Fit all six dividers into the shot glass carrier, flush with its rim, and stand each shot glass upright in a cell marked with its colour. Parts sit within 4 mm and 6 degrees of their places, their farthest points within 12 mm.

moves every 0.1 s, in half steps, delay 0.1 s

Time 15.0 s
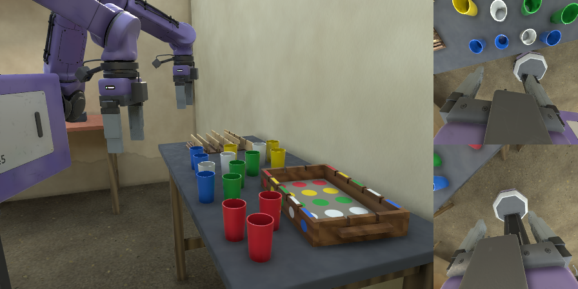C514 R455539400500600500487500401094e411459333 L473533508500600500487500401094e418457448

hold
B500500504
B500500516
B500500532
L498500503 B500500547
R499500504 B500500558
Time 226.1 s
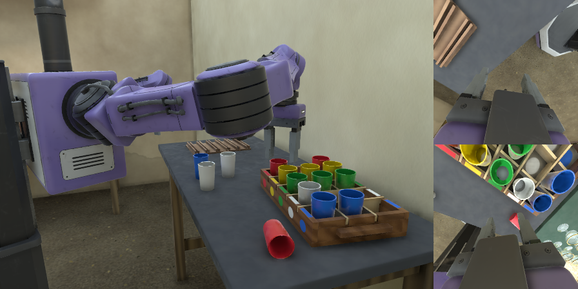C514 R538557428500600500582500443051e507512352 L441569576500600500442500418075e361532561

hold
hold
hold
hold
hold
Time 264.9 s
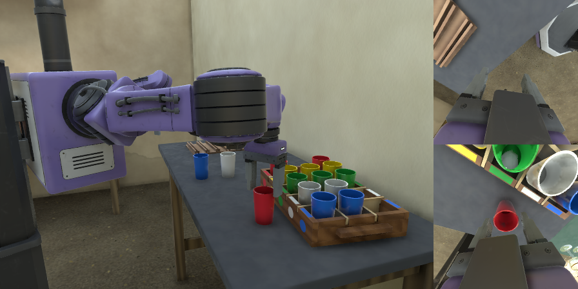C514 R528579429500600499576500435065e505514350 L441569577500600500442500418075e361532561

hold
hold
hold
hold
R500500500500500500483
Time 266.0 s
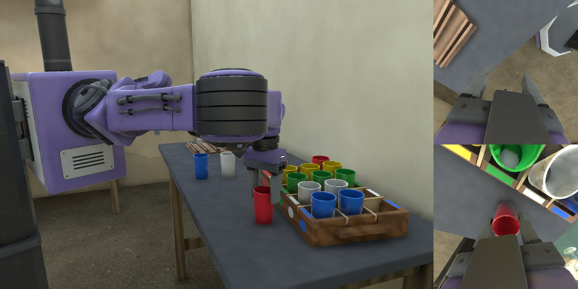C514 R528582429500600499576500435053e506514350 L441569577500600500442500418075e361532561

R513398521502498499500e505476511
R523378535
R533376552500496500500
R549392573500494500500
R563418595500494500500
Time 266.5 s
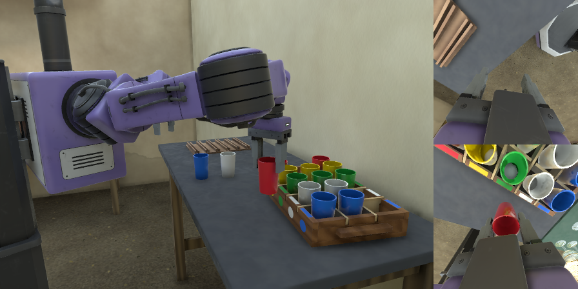C514 R533562435500600500577500436053e507508354 L441569576500600500442500418075e361532561

R572448611500492500500
R577474622502492499500e535452633
R581492627502492499500
R583502627503492498500
R583506627503492498500
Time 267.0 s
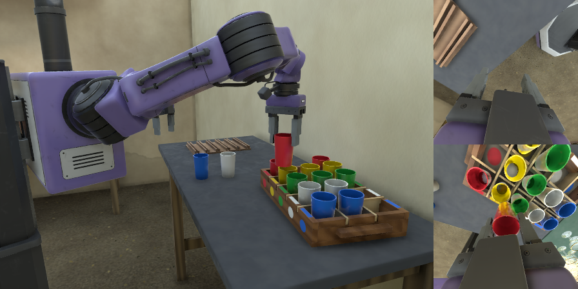C514 R547553457499600499580500440053e514494377 L441569577500600500442500418075e361532561

R585508626
R575508616502496499500e502530652
R565508599
R546506570
R527504540
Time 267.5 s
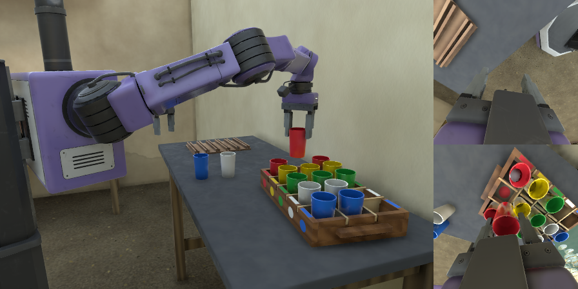C514 R562554480499600500582501442053e516497408 L441569577500600500442500418075e361532561

hold
hold
hold
hold
hold
hold
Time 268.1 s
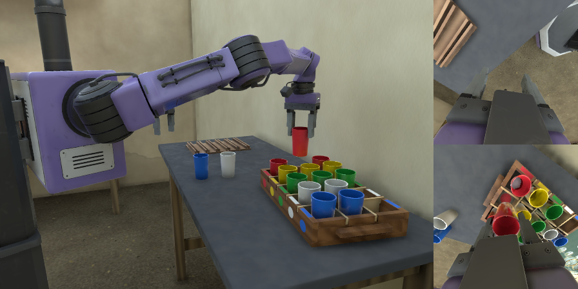C514 R564555484500600500582500442053e515499415 L441569577500600500442500418075e361532561

R502518499
R502542499
R502574499
R502596499
R500606500e510544497
R500602500e510546500
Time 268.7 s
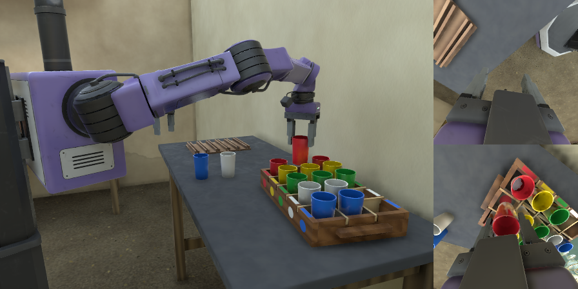C514 R565564483500600500582500442053e516502415 L441569577500600500442500418075e361532561

R500582500
R500558500
R499532498
hold
hold
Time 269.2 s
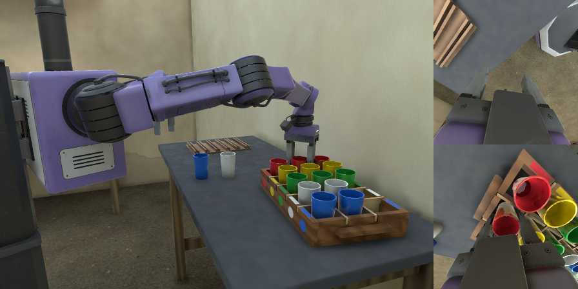C514 R565580483500600500582500442053e517509416 L441569577500600500442500418075e361532561

R500502500
R500502500
hold
R500502500500500500521
hold
hold
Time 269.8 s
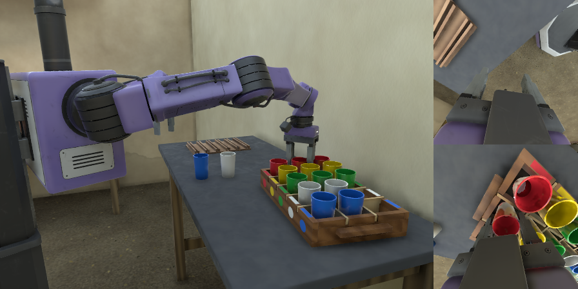C514 R565580483500600500582500442068e517509416 L441569577500600500442500418075e361532561

hold
R500496500
R500476500
R498452501
R489418505
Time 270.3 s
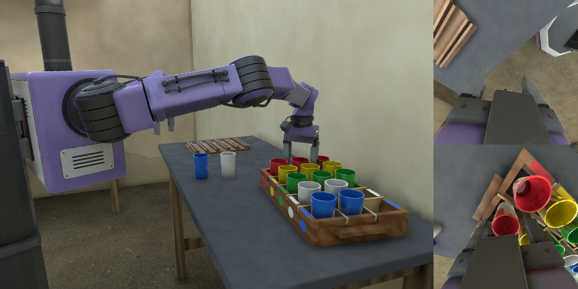C514 R565579483500600500582500442074e517509416 L441569577500600500442500418075e361532561

R473400515
R442416533e489456498
R412448549
R391482560
R381504568
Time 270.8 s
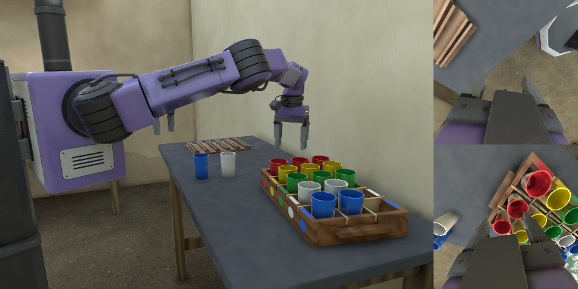C514 R555564489500600500582500442074e516501415 L441569576500600500442500418075e361532561

R376514568e484482529
R375520569e481488539
R375520569e478490541
R375520569e475492551
R375520569e470494554
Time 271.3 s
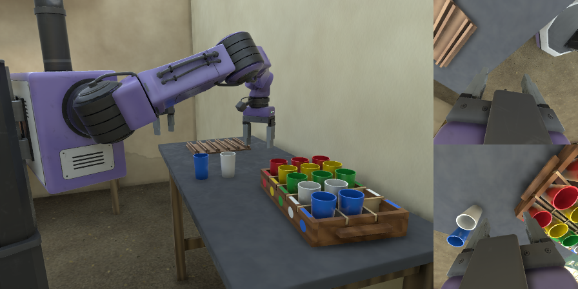C514 R531567502500600500582500442074e512497421 L441569577500600500442500418075e361532561

R378520567e467496559
R394518558e467498554
R414514545e473500545
R447508529
R472504516
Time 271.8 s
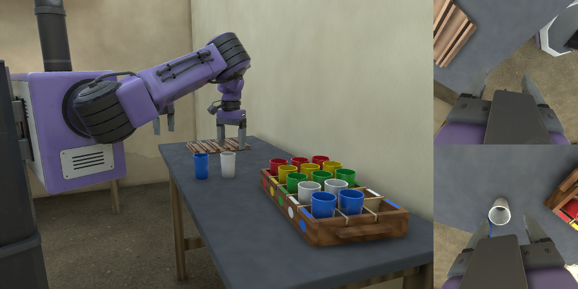C514 R510570514500600500582500442074e506496432 L441569577500600500442500418075e361532561

hold
hold
hold
R500522500
R498546501
R500566500
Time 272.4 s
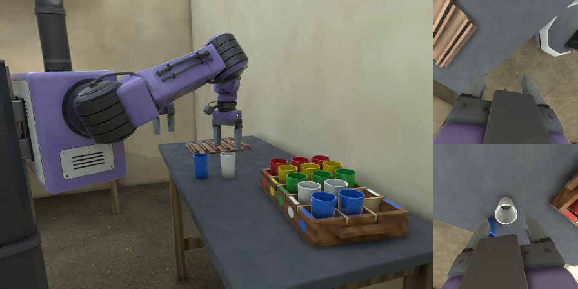C514 R508571516500600500582500442074e505496434 L441569577500600500442500418075e361532561

R500570500
R500552500
hold
hold
hold
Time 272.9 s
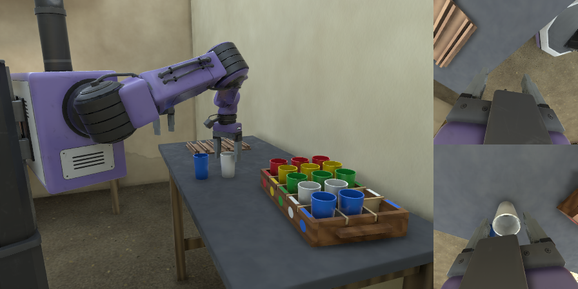C514 R508582516500600500582500442074e505501436 L441569577500600500442500418075e361532561

hold
R500500500500500500474
hold
R500500500
hold
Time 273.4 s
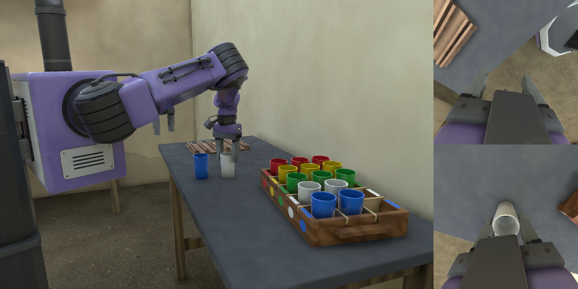C514 R508583516500600500582500442054e505501436 L441569577500600500442500418075e361532561

R502496499
R504478495e505494489
R513454488e507482480
R532432469e515468459
R552418449e522460439
R572416430e528460423
R583420417e529466414
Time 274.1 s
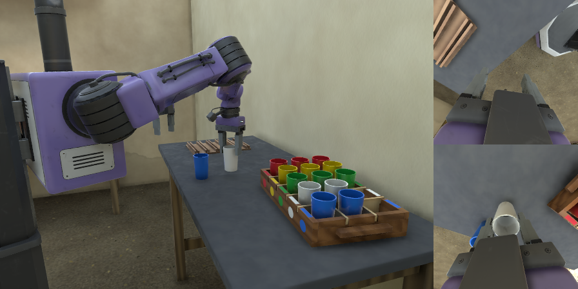C514 R512574512500600500582500442054e507497431 L441569577500600500442500418075e361532561

R589426412e525470412
R590428409e522476415
R593436407e520482416
R596444405e517490418
R599462402e516500421
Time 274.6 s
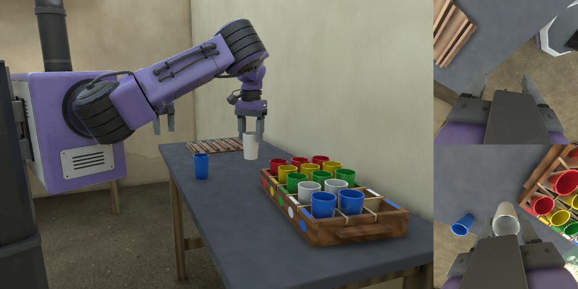C514 R529559496500600501582500442054e512491414 L441569577500600500442500418075e361532561

R602478398e516508424
R603490397e516516427
R603498397
R605500396
R605502396
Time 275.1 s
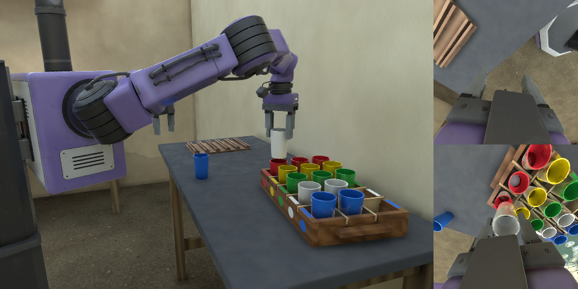C514 R549554476500600501582501443054e516493399 L441569577500600500442500418075e361532561

R603502397e507524452
R603502397e508526460
R603502397e508530467
R605502396499500498500
R603500397
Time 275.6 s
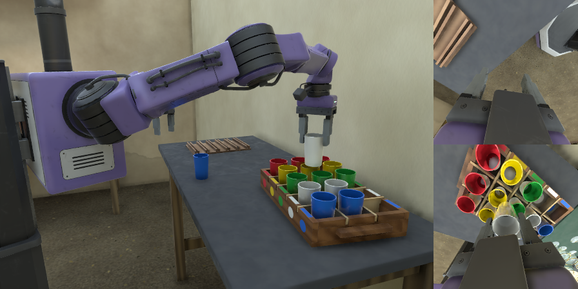C514 R569555456499600500582501443054e517497390 L441569577500600500442500418075e361532561

R601500401
R588500413
R571500431
R544500455
hold
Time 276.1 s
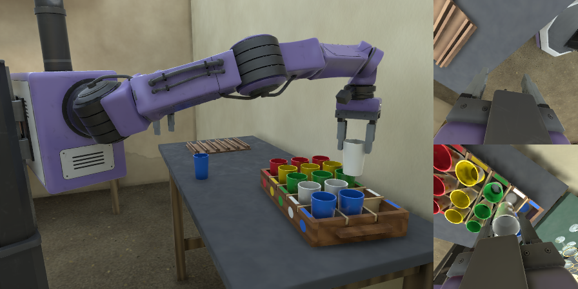C514 R588555437499600500582501443054e519502390 L441569577500600500442500418075e361532561

R508498491
hold
hold
hold
R500518500
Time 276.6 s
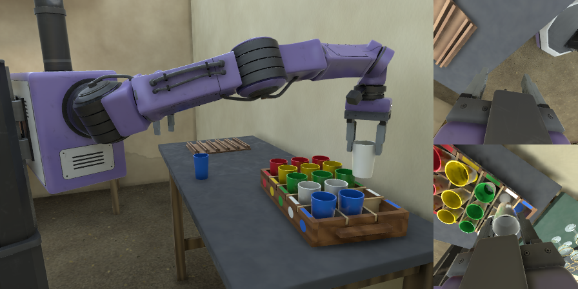C514 R591555434500600500582500443054e519502391 L441569577500600500442500418075e361532561

R498540501
R500574500
R500596500e507540490
R500606500
R500602500
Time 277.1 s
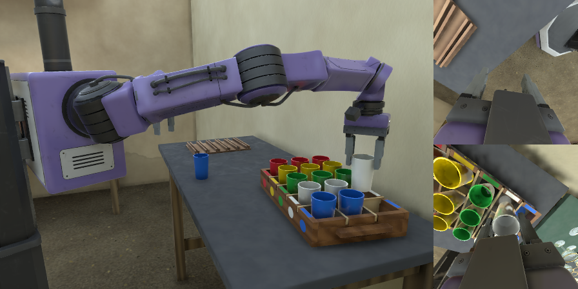C514 R591566434500600500582500443054e520505390 L441569577500600500442500418075e361532561

R500580500
R500556500
R500530500
hold
hold
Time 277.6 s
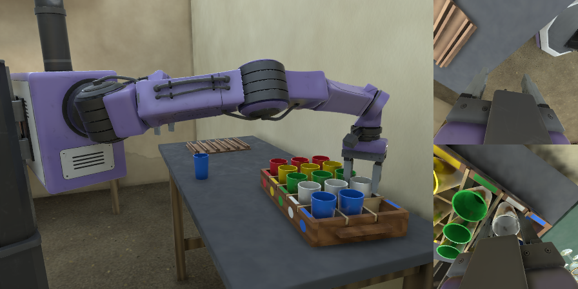C514 R591580435500600500582500443054e521512390 L441569577500600500442500418075e361532561

hold
R499502498500500500521
hold
hold
hold
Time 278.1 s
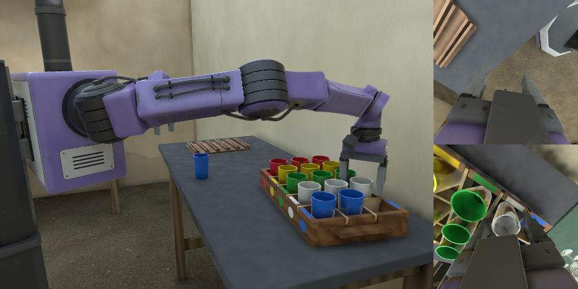C514 R591580434500600500582500443075e521512390 L441569577500600500442500418075e361532561

R498494501
R498474501
R497446502
R485414511
R469396522
R439414545e488458474
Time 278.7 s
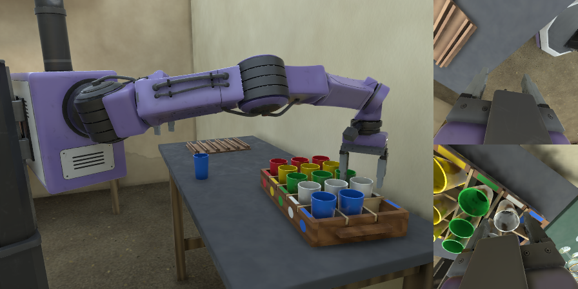C514 R590574435500600500582500443075e520509389 L441569577500600500442500418075e361532561

R410448566
R389480582
R379498586
R375508589e493478498
R373510591e496482508
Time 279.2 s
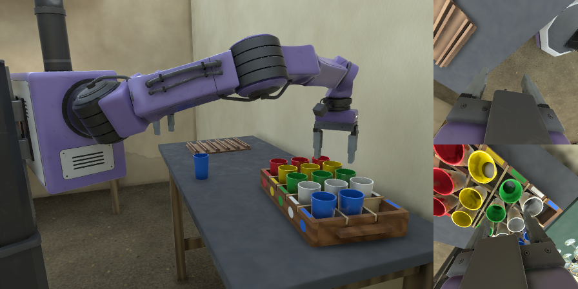C514 R574563447501600500582499443075e518501385 L441569577500600500442500418075e361532561

R371512592e497482520
R371512592e497480530
R373512591e497480540
R374512592
R374512592
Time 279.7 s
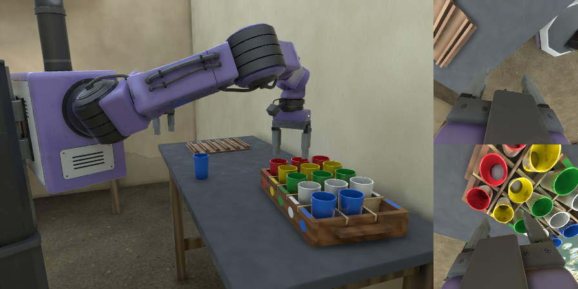C514 R550565465501600500582499442075e517497388 L441569577500600500442500418075e361532561

R373512591e492480568
R375512589
R375512589
R375512589e481484586
R373510591e475484591
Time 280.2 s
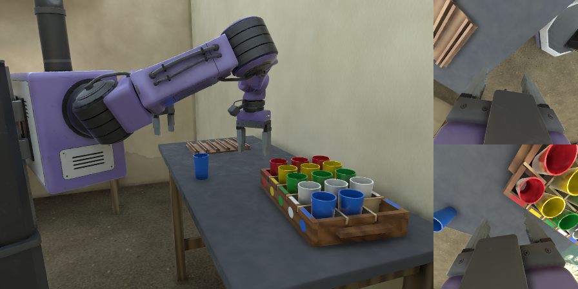C514 R525567483501600500582499443075e515492402 L441569577500600500442500418075e361532561

R373510591e470490594
R375510589e463492599
R375510589e459496600
R378510587e453500599
R392510576
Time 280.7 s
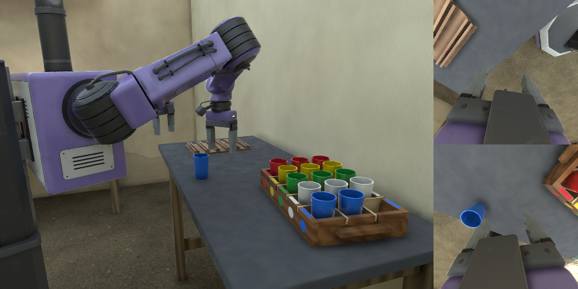C514 R500569501501600500582499442075e509490421 L441569577500600500442500418075e361532561

R412508562
R445504540
R471502521
hold
hold
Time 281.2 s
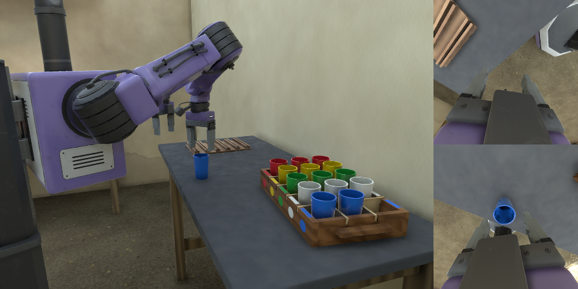C514 R484571512501600500582499443075e501490434 L441569577500600500442500418075e361532561

hold
hold
R500522500
R500546500
R499566498e508534514
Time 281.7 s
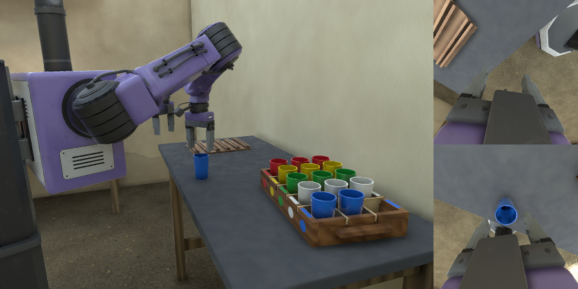C514 R484572513500600500582500443075e501490435 L441569577500600500442500418075e361532561

R500570500
R500552500
R500530500
hold
hold
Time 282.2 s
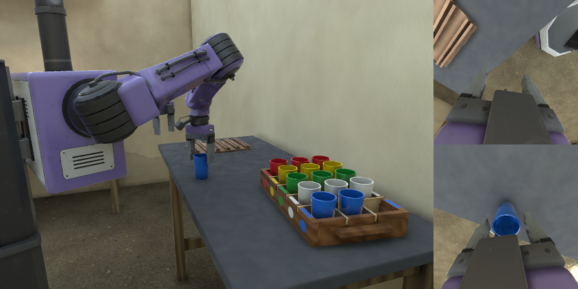C514 R484583513500600500582500443075e502496437 L441569577500600500442500418075e361532561

hold
hold
R500500500500500500474
hold
hold
hold
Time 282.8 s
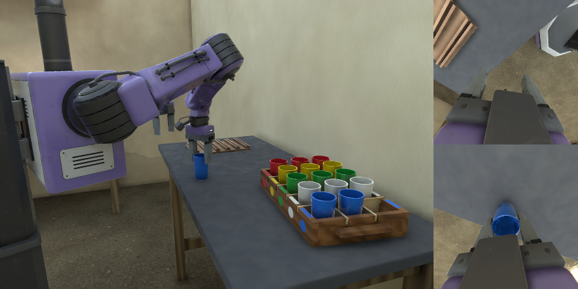C514 R484583513500600500582500443053e502496437 L441569577500600500442500418075e361532561

R503486498
R507464492500500500495
R526444478
R550434456e525468437
R576434432e538470413
R593442417e544478398
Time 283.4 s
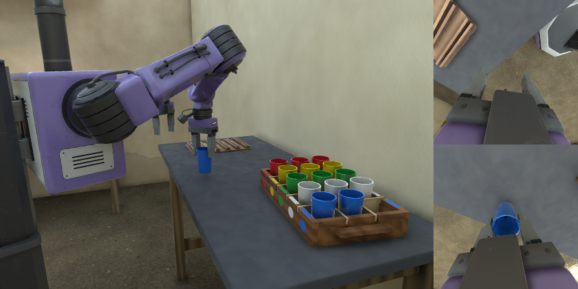C514 R489575509500600500582500443053e504492433 L441569577500600500442500418075e361532561

R604450409e541482393
R607454406e536488390
R609458405e531494390
R608458404e525500392
R609458402
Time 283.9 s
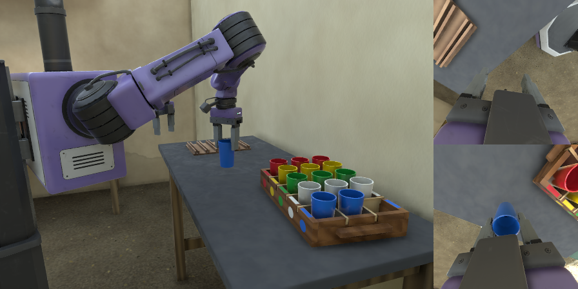C514 R509565491500600501582500443053e512489412 L441569577500600500442500418075e361532561

R609458402
R609460402
R609464402e507516411
R611470404
R614480402
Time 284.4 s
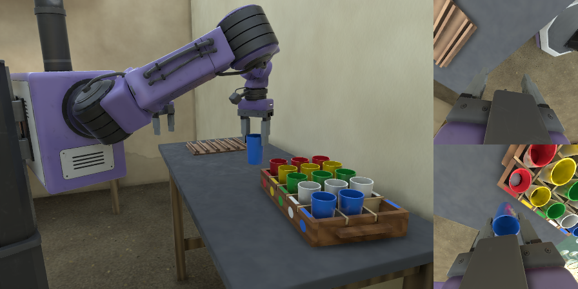C514 R530557473500600501582500443053e514489392 L441569577500600500442500418075e361532561

R614488402
R614494399500500500500e502532439
R614498399e502532449
R614500399e502534456
R613500400
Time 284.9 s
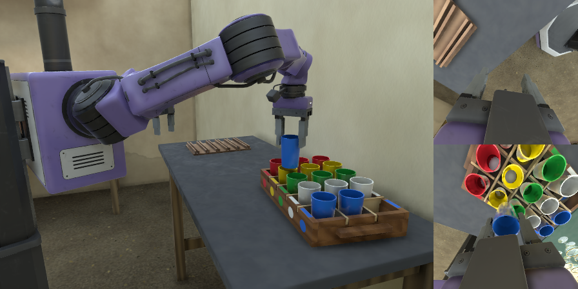C514 R552555453499600501582501443053e515495379 L441569577500600500442500418075e361532561

R613500400
R613500400
R613500400
R614500402e509520508
R614498402e513522521
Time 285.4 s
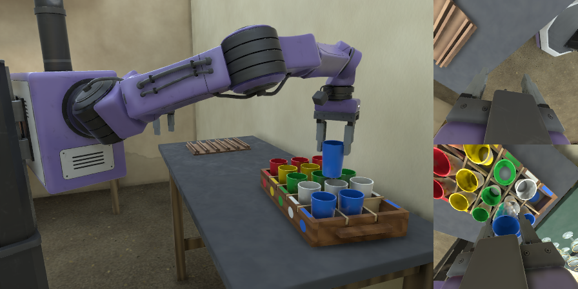C514 R575555434499600501582501443053e515499374 L441569577500600500442500418075e361532561

R604500409
R588500423
R563500444
R536498468
hold
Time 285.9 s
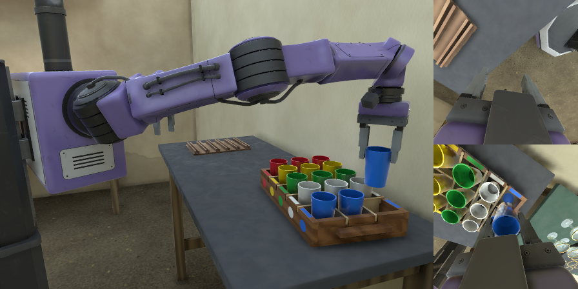C514 R593555418499600501582501443053e518503380 L441569577500600500442500418075e361532561

hold
hold
hold
R501518502
R501540502
R500574500
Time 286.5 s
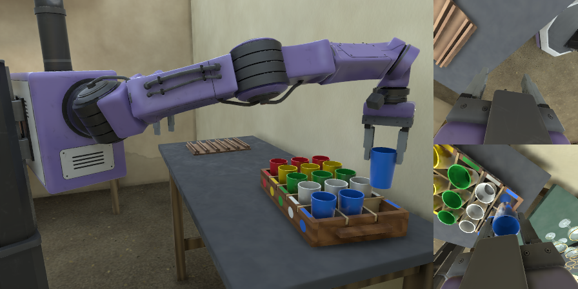C514 R594556417500600501582500443053e518503381 L441569577500600500442500418075e361532561

R500596500
R499606498
R500602500
R499582498
R500556500e506528501
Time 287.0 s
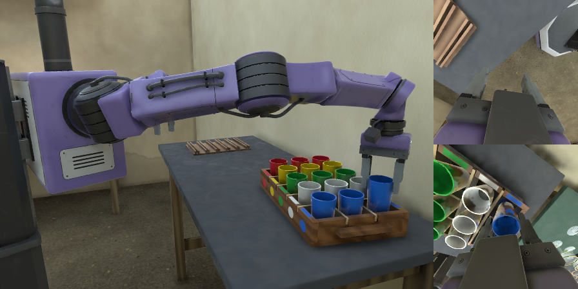C514 R594574417500600500582501443053e519509381 L441569577500600500442500418075e361532561

R500530500e500518497
R499514498
hold
hold
hold
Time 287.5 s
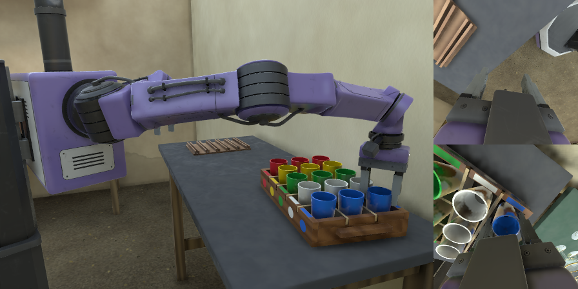C514 R594580417500600501582500443053e519512380 L441569577500600500442500418075e361532561

hold
R500502500498500501522
hold
hold
hold
R500486500
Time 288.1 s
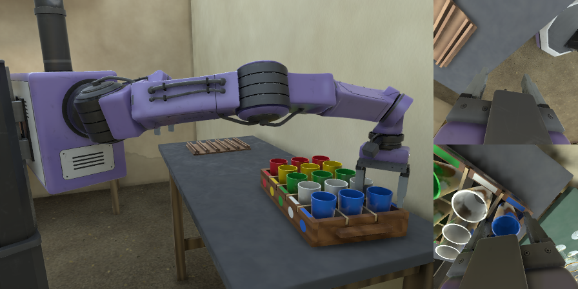C514 R594580417499600500582500443075e520512381 L441569577500600500442500418075e361532561

R500464500
R498432497
R492402489
R480392465
R462408434
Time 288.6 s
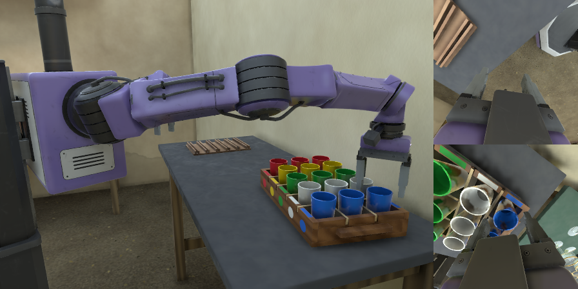C514 R594572417499600500582500443075e519509380 L441569577500600500442500418075e361532561

R445434404500500500500
R434458387e449522369
R429472379
R427478377
R433482385
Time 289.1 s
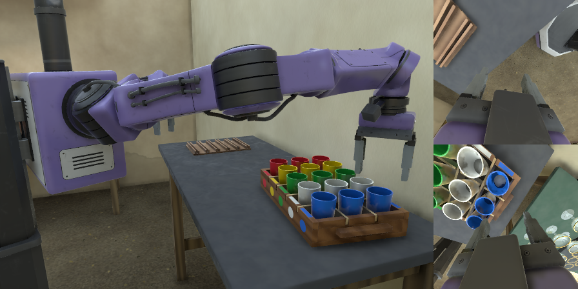C514 R584558400500600500582500443075e511508359 L441569576500600500442500418075e361532561

R442486401
R458490429
R475496459
hold
R495500494
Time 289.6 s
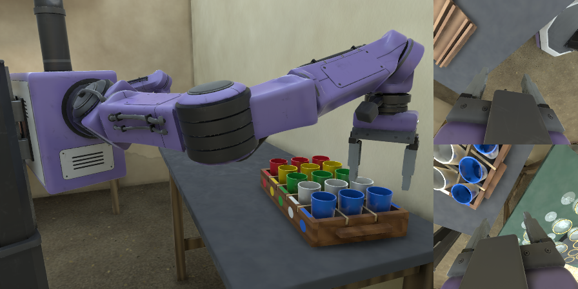C514 R574555382500600500582500443075e501519344 L441569576500600500442500418075e361532561

hold
hold
hold
R504504522500500500496
R507508550502500499500
R513512585503500498500
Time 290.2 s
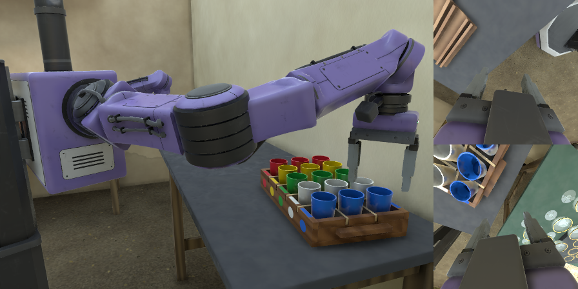C514 R573555382500600500582500443074e501519344 L441569576500600500442500418075e361532561

R516514613
R519516630505500496500
R520520639505500496500
R521520643506500495500
R521520643
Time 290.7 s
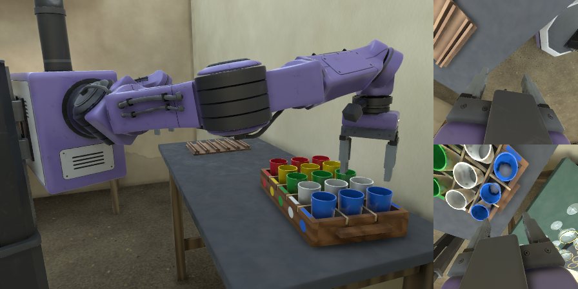C514 R576558402501600502582500443071e507510353 L441569577500600500442500418075e361532561

R519520645506500495500
R520520646e538476603
R520520646506500495500e536486607
R520520646506500495500e532494615
R520520646506500495500e526500620
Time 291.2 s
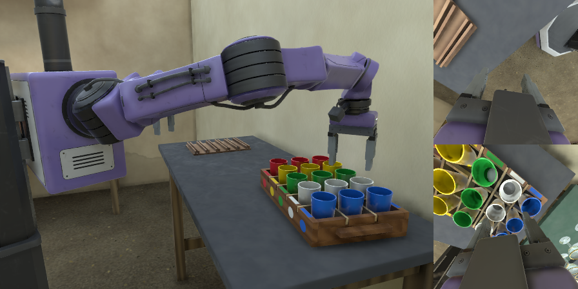C514 R580562430503600505582500442071e516503372 L441569577500600500442500418075e361532561

R520520646506500495500
R520520646506500495500
R520520642506500495500
R517516624
R513512599
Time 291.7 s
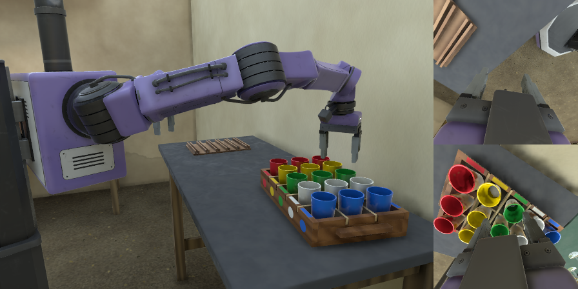C514 R584566458506600508582500442071e519505398 L441569577500600500442500418075e361532561

R509508563503500498500
hold
hold
R501500504
hold
